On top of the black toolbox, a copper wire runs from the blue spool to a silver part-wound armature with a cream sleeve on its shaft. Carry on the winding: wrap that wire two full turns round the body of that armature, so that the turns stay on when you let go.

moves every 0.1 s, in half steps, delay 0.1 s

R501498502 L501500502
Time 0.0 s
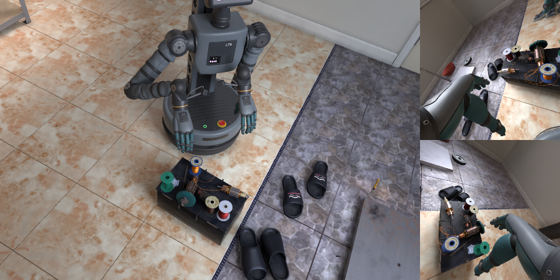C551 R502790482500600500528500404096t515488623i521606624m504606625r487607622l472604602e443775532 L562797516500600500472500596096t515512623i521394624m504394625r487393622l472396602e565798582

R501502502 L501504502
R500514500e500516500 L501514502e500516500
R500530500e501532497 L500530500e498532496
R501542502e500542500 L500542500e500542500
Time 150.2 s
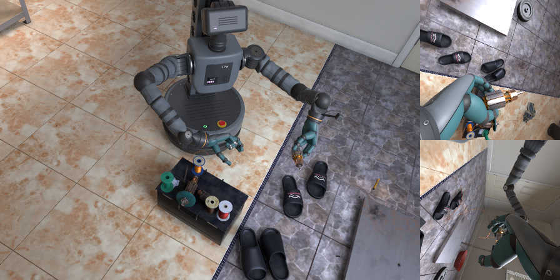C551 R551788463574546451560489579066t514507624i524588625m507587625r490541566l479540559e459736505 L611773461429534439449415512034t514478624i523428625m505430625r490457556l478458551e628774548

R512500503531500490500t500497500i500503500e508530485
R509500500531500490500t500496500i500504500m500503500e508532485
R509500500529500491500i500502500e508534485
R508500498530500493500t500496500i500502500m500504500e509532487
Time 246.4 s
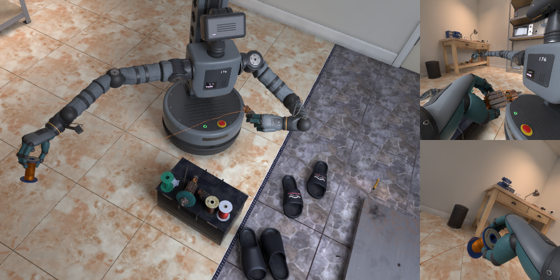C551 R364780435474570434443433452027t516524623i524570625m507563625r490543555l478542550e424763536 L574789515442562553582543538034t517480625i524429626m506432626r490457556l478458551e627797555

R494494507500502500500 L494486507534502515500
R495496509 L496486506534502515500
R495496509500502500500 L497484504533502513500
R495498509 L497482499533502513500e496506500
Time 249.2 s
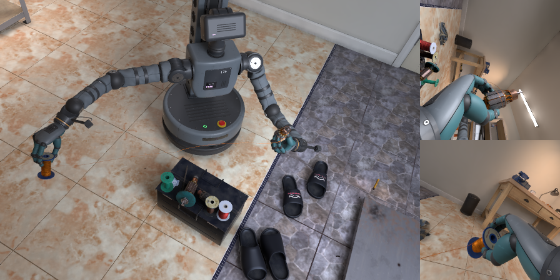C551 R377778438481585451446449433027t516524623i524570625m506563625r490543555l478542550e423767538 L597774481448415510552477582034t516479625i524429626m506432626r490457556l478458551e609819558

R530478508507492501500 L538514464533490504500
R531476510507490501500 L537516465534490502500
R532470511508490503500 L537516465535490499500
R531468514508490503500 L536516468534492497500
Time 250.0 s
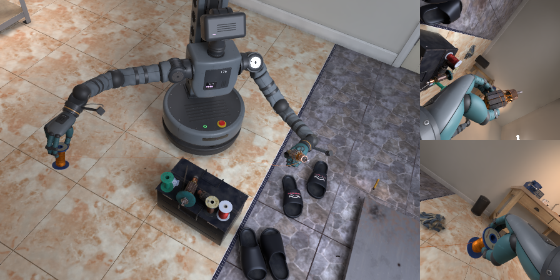C551 R391767442484589458459456420027t516524623i524570625m506563625r490543555l478542550e423767538 L613783464449424460542437566034t516479625i524428626m506432626r490457556l478458551e620812561

R535460517501488506500 L529516473532488487500
R535460517500488504500 L526516476530490484500
R534458515498488505500 L525518479529490482500
R534458515496488506500 L524518480528490480500
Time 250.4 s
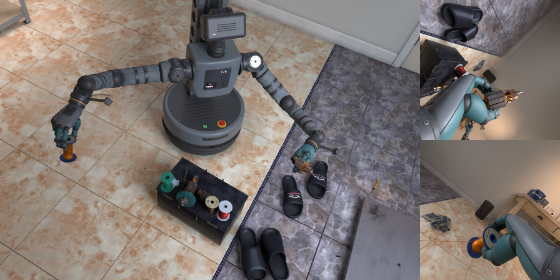C551 R398760445484589458468455417027t516524623i524570625m506563625r490543555l478542550e423766539 L619788457447441439530419551034t516479625i524428626m506432626r490457556l478458551e626805561

R534458515496488506500 L520518482527490478500
R534456515494488507500 L519516484526492476500
R534456515492488506500 L518516487524492475500
R535456514492488506500 L516516488524492475500
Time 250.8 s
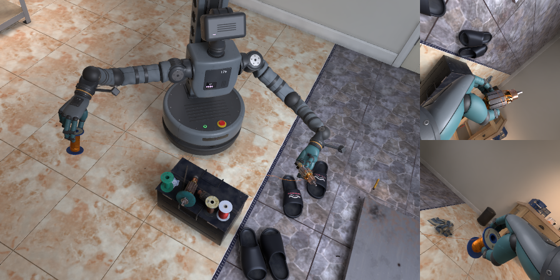C551 R406751448484587454478451415027t516524623i524570625m506563625r490543555l478542550e422765539 L624794452444465425514407534034t516479625i524428626m506432626r490457556l478458551e629797559

R535456514490488507500 L513518490523494474500
R534454515488488508500 L512518492522496472500
R533454513487488506500 L512516492522496472500
R535452512487488506500 L508516494522496472500
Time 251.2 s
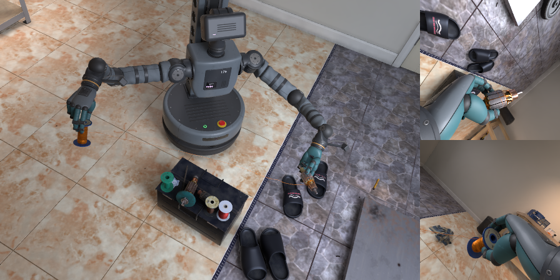C551 R413742450484583447488445418027t516524623i524570625m506563625r490543555l478542550e422765540 L627799449443490419493402516034t516479625i524428626m506432626r490457556l478458551e631790555

R534456511486488507500 L507516497519498471500
R527464509487490506500 L506512499515500475500
R520472508490494502500 L504508500509500482500
R512482506 L503504501505500491500
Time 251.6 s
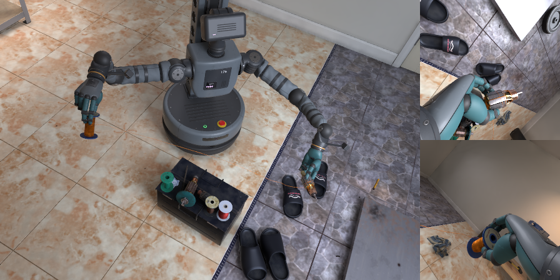C551 R420733452485577438497437422027t516524623i524570625m506563625r490543555l478542550e422764540 L628804448444514418474404501034t516479625i524429626m506432626r490457556l478458551e630785551

R504490503498498501500
R501496502
hold
hold
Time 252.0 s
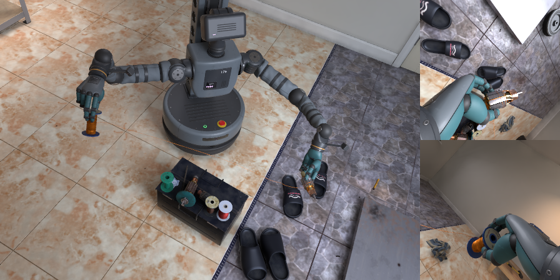C551 R421731452486576436499436423027t516524623i524570625m506563625r490543555l478542550e422763540 L629805448445518419470405499034t516479625i524429626m506432626r490457556l478458551e629784551

hold
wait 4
Re497496504
R501496502498500501500 L501498502501500497500
R503492505494498501500 L503498501506500493500
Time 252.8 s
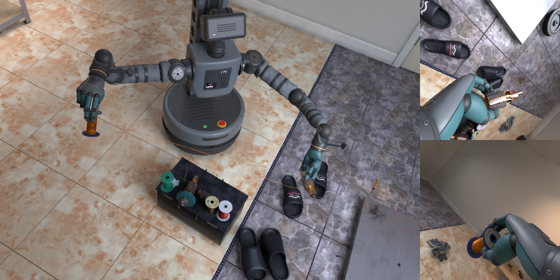C551 R421731452486576436499435424027t516524623i524570625m506563625r490543555l478542550e422763540 L629805448445519419470405499034t516479625i524429626m506432626r490457556l478458551e629785550

R508490507492494502500e504526480 L503498501510502489500e494492492
R516484510486492502500e511538466 L504502505515504480500e492476484
R528470511479488503500e515542457 L504506505518506474500
R529468510479488503500 L503508505518508474500
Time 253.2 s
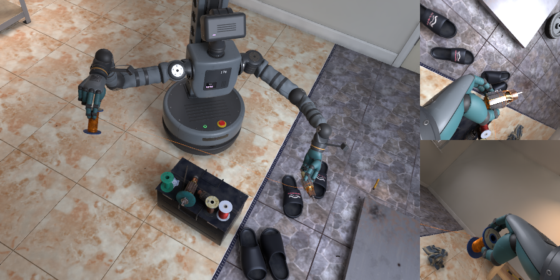C551 R424728453489570429503429430027t516524623i524570625m506563625r490543555l478542550e423768537 L629806448446532422459409491034t516479625i524429626m506432626r490457556l478458551e629782548

R525468510479490503500 L502510508518508472500
R528466509479490503500 L503508507517510470500
R531462510481490502500 L503506505515510471500
R531462510481490502500 L503506507515512471500
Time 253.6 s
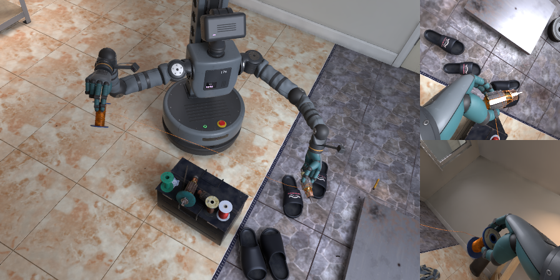C551 R430721454493558419509420441027t516524623i524570625m506563625r490543555l478542550e426773532 L630809450450554432440422482034t516479625i524429626m506432626r490457556l478458551e626777543

R530460508479490503500 L503506507515514471500
R532460507479490503500 L500504504513514472500
R532458507479492503500 L500506504510516471500
R532458507481492502500 L499504503510518471500
